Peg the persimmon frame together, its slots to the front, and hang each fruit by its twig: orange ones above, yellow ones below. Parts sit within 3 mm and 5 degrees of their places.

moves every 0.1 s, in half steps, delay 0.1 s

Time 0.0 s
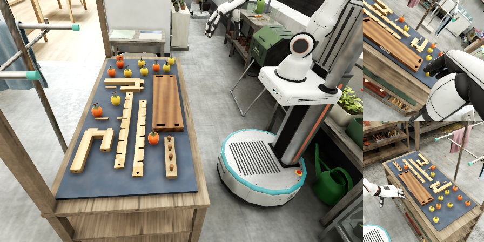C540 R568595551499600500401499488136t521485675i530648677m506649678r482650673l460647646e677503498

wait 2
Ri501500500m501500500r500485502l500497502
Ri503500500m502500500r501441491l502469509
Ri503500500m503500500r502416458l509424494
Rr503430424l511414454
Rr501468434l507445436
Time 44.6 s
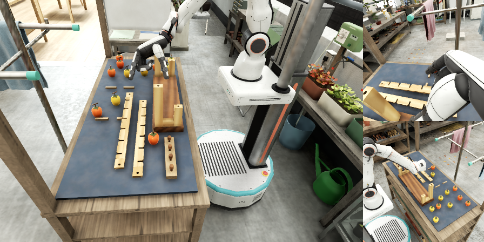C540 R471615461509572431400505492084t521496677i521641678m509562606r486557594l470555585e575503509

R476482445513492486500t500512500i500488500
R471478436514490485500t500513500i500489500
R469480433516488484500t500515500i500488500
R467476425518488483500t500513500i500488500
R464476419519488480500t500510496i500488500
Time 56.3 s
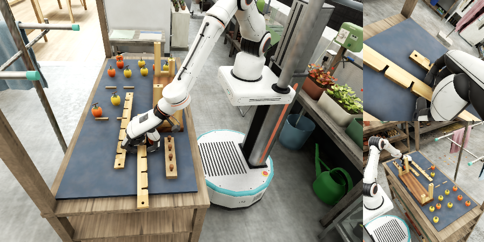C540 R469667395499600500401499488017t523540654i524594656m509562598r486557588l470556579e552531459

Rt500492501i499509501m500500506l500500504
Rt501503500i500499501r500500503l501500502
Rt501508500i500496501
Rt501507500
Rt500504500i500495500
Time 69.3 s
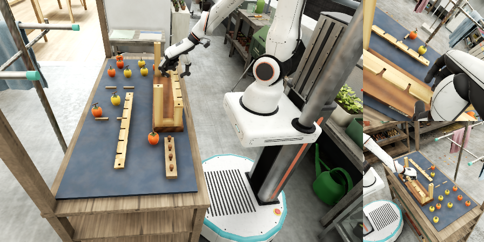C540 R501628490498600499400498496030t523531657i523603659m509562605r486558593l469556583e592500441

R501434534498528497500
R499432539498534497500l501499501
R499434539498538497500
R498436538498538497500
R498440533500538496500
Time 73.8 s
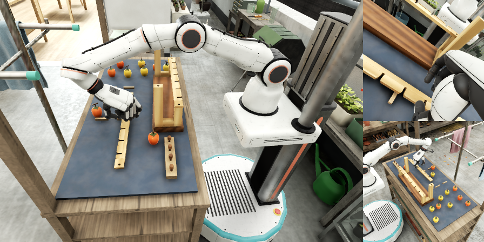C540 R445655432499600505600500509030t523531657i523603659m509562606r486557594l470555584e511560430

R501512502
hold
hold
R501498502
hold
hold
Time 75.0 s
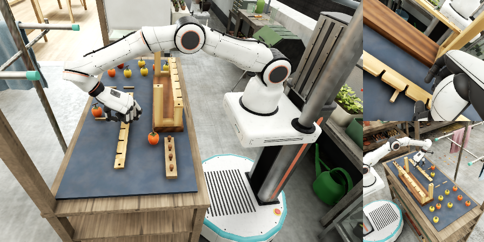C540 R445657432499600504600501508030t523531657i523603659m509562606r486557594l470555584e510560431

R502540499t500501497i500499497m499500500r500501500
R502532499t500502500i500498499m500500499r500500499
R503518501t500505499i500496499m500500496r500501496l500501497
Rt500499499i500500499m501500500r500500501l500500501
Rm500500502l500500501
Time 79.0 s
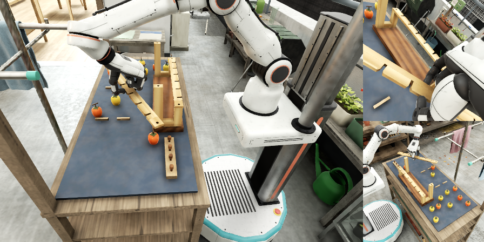C540 R456614433494600505580502560015t524541654i525592656m509564589r486560580l469559572e536523426

R524404514506462499500
R522408518504464500500
R521410520504464500500
R517418530504464500500
R513424539503464498500
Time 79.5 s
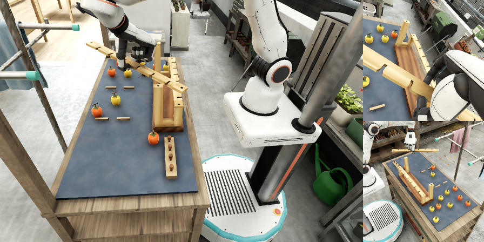C540 R462589437491599505554500584015t524541654i525592656m509564589r486560580l469559572e554510429

R512436546503464498500
R513446548503464501500
R514456545503464501500
R515466540503464501500
R518480529502464499500
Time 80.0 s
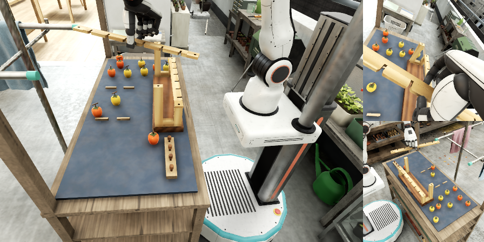C540 R465574449490599504522499598015t524541654i525592656m509564589r486560580l469559572e571503434

R521488525502464499500
R520490532500464500500
R517490543500464500500
R514488554502464499500
R512486562503464501500t503517494r499501499
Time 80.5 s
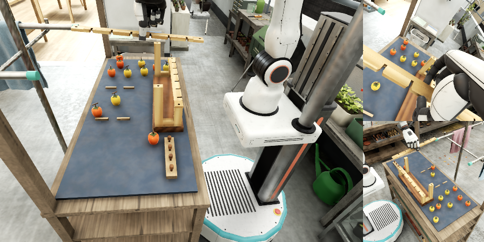C540 R469571459491600501486498599015t524541654i525592656m509564589r486560580l469559572e588500438

R510484570501464502500
R509482577500464500500
R509482580500464500500
R509484580501464502500
R508490571501464502500
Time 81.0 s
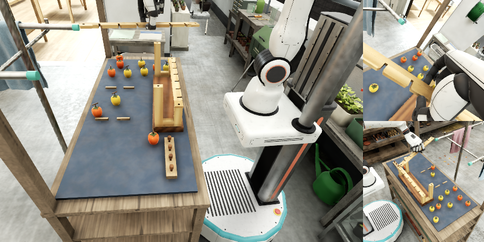C540 R472568478493600498452499588015t525541654i525592656m509564589r485561579l469559572e599500438

R509496561501464502500
R510506550503466501500
R510514538503466501500
R509522527503464501500
R509526520503464501500
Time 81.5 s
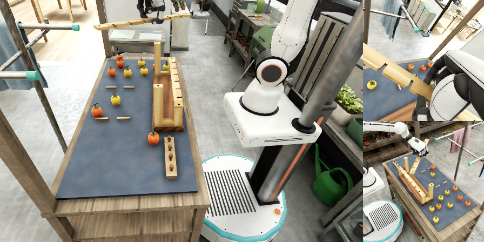C540 R474569492495600497425498566015t525541654i525592656m509564589r485561579l469559572e600500436

R511532512503464501500
R511538507502464499500
R512542500502464499500
R511546496500464500500
R513548490500466500500
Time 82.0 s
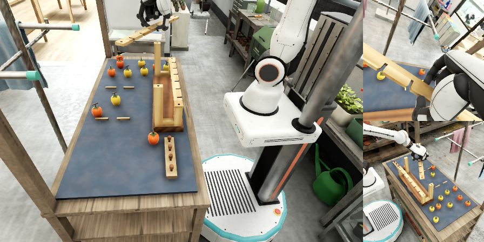C540 R476579494497600498406498535015t525541654i525592656m509564589r485561579l469559572e598500436

R513552486502464499500
R514554480502464499500
R512556477502466499500
R511558478501470497500
R510558481501476497500
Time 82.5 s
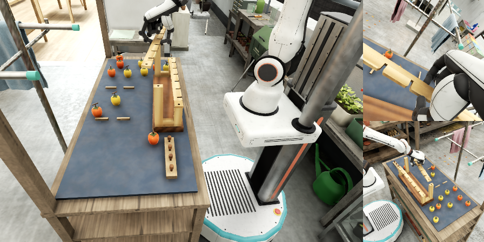C540 R480594490498600500400498503015t525541654i525592656m509564589r485561579l469559572e594500439

R507552489500486500500
R504540495500494500500
R502520499
hold
hold
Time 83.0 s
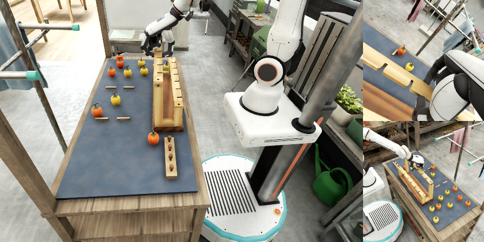C540 R481605488500600500400500493015t525541654i525592656m509564589r485561579l469559572e591500441

hold
hold
R499502503498498501500
R497508506497498502500
R498514504
R500518500
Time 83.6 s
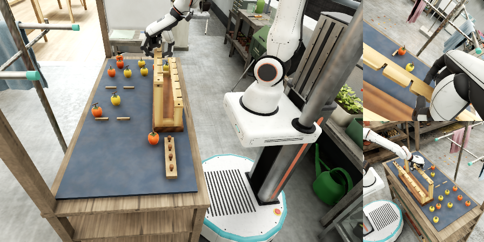C540 R480606488499600499400499492015t525541654i525592656m509564589r485561579l469559572e589500442

R502516499
R502510499
R501506502
R500506500
R500504500
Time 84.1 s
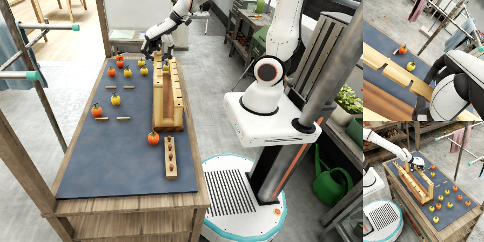C540 R480610488499600499400499492015t525541654i525592656m509564589r485561579l469559572e588500443

hold
R502500499
hold
Rt502512495i502487495
Rt501504499i501495499
Rt500499500i500501500
hold
Rt500499500i500502500
Rt500498500i500502500
Rt499494502i499506500m500499503r500499502l500499502
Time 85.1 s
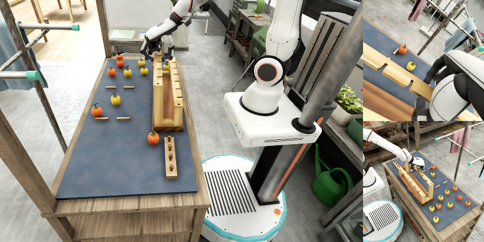C540 R480610488499600499400499492019t525538654i525595657m509564589r485561579l469559572e588500443

Rt497490504i498509502m500499508
Rt498493503m500499508r500497508l501497507
Rt499497501i499503502m500500509r500498506l501499504
R500496500m500500508l501498507
R502478499m500499507r500500503l501499506
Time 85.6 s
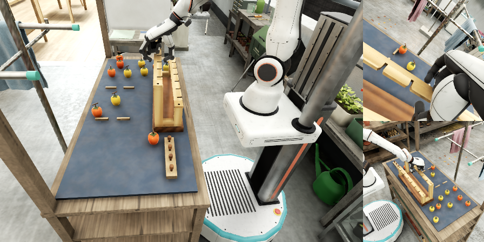C540 R480610488499600498400499492031t523530657i523603659m509563601r486558587l469556579e588500443

R502458496500504500500r500500503
R502452492500512500500m500499502r500500503
R503460485500520500500r500500503l501500501
R504466479500528500500m500500501r500500503l501500501
R505466476502532499500
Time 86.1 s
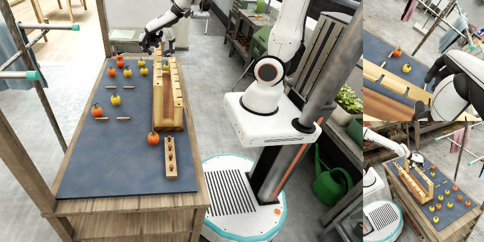C540 R481600485498600498400499507030t523530657i523603659m509562605r486558592l470555584e596500437

R505468476502532499500r500499502
R503470477500530500500
R503470477500530500500
R504470479499528498500
R504472479499528498500
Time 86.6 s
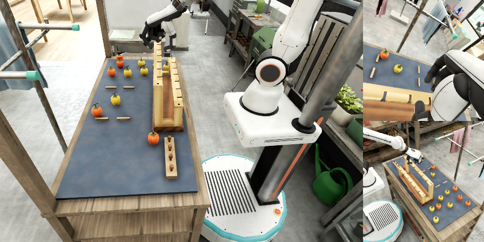C540 R482592479498600499407499536030t523530657i523603659m509562605r486557594l470555585e607501433

R502474483500526500500
R501480486500520500500
R501484490499514498500
R502492495
R501498497500502500500
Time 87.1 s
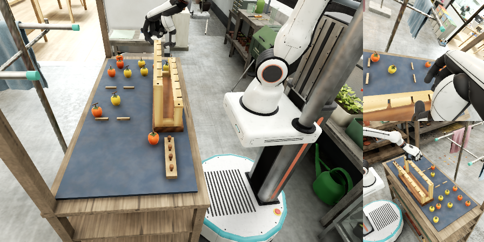C540 R483587476498600499414499551030t523530657i523603659m509562605r486557594l470555585e610501433

hold
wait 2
Rt500497505i500505507m500500506
Rt500484515i502520517m498504529
Rt502470519i505535518m498535559
Rt499462512i509533510m500567561
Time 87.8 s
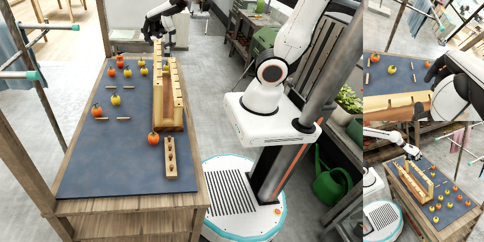C540 R483587476498600499414499551048t523520668i523617673m507562625r486557594l470555585e610502433

Rt501470503i507519502m502579539
Rt498485498i506509498m502546514
Rt498495499i503505499m501525501
hold
Rt499499500m500507499
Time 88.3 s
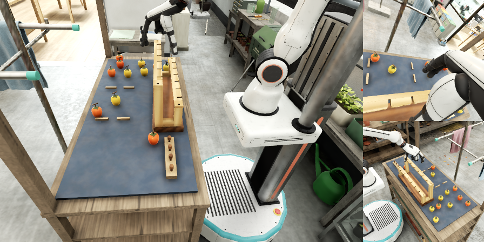C540 R483587476498600499414499551136t522485675i534648677m509645679r486557594l470555585e610502433

Rt500503501i500498501m500500499
R500500491498504497500t500511501i500491501m500493500
R499504478493508492500t500513501i500486501m500488500
R500508459490514487500t500512500i500489500m500487500
R502512443486520483500t500511500i500490499m500488500
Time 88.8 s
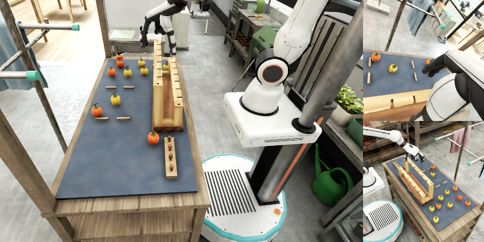C540 R483587472502600495417504555120t521497677i534636678m509639678r486557594l470555585e608501435

R502508435485524481500t500512500i500489500m500488500
R504508434486528480500t500514500i500489500m500488500
R505504433492530482500t500512500i500488500m500488500
R508502433495532482500t500511500i500489500m500488500
R508500438496534484500t500510500i500488500m500488500
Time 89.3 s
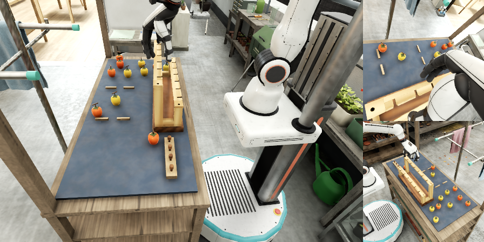C540 R485589454515597483436523573083t521515677i533619678m509620678r486557594l470555585e600500438

R508498440498534485500t500509500i500488500m500488500
R509494442501534486500t500509500i500488500m500488500
R511492443503536489500t500509500i500488500m500488500
R512492445507536492500t500509500i500488500m500488500
R512490447508534493500t500510500i500490500m500489500
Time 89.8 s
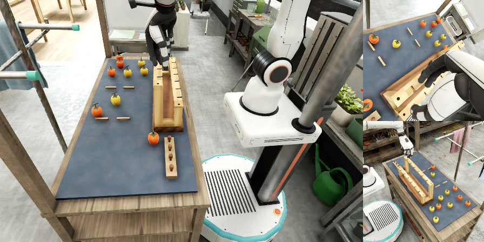C540 R487588438518596478467527591049t521529677i534600678m509600678r486557594l470555585e591500438

R512490447509534495500t500510500m500495500
R514488448510534497500t500500499i500499500m500499500
R514488448512536498500t501507498i500494499m500495499r500501498l500500498
R515488450513534499500t500502500i500499500m500498500r500501500l501500500
R517488449514534504500t500506499i500497499m500498499r500500499l500500499
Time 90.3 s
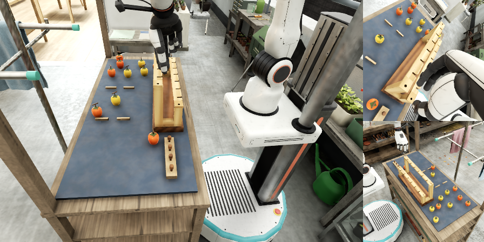C540 R491585424513598484500516599029t522539676i534590678m509591677r486557593l470555584e583501434

R519486448513534506500t501514497i499494498m500494498r500500497l501501497
R517486453512530505500t500499500i500501500m500501500r500500501l500500501
R518490458512528505500t500504500i500498500m500498500r500500499l501500499
R514500464510524506500t499493503i501505502m500505502r500500503l500500502
R513516474506516503500
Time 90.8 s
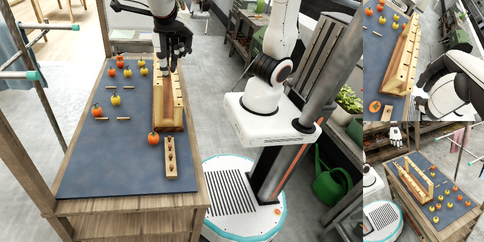C540 R495582411503600495529504596021t522546675i533588677m509589677r486557592l470556583e577502429

R511542482504512502500m500503501
R508570486504510502500t500498500i500501500
R506592490501506502500
R504602495501504502500
R505606497
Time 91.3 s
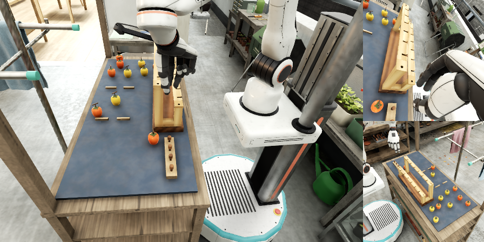C540 R496600407500600499538501593029t521541677i534591678m509592678r486557594l470556584e571504425

R505606497498502501500
R504608500498502501500
R503606501
R503600501
R503594501
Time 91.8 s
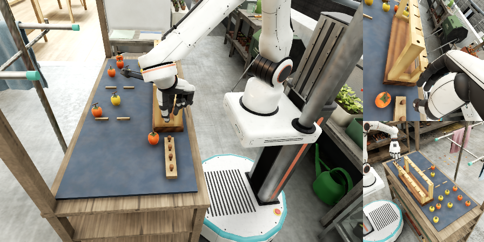C540 R497630406500600500540500592029t521541677i534591678m509592678r486557594l470556584e560510417

R502576503
R502554503498500501500
R501528502
R501508502
hold
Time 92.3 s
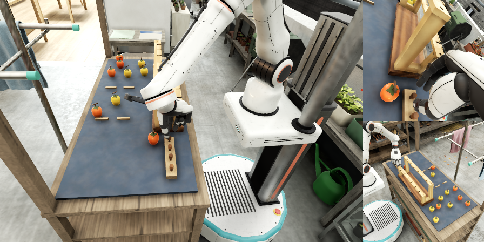C540 R497646406500600500540500592029t521541677i534591678m509592678r486557594l470556584e554513414

hold
R501502502t500501500i500499500m500499500
R501516502498500501500t500503499i500498499r500500499
R499530503t501507499i499496499m500497499r500500497l501500498
R500532504t500502500i500499500m500499500r500500499l501500500
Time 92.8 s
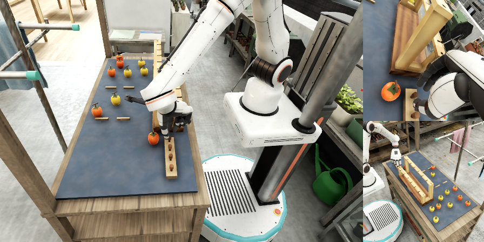C540 R496648406499600499540501592026t521543676i534590678m509591678r486557594l470556584e552515413

R501528502t500505499i500498500m500497499r500500499l500500499
R501516502t499497501i500501501m500500501r500500502l500500501
Ri500501500
Rm500501500
Rt500499500
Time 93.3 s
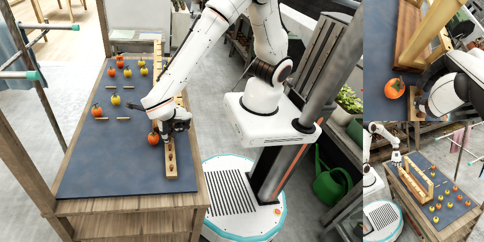C540 R496653406499600499540501592024t521544677i533589678m509590678r486557594l470556584e550516412

Rt500504500i500497500m500496500
Rt500506500i500496500
Ri500496500m500495500
Rt500505500i500495500m500494500
Rt500505500i500496500m500495500
